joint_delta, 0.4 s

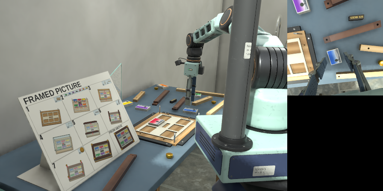R joints 10 71 26 46 -25 68 -51, 709 3 64, -1 2 -100, 86 -50 -2, 63. Torso joints 384. Base. Camera -696 421 516, 95 -13 -29, -13 -99 2

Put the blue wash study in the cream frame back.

R500502499502498493498500
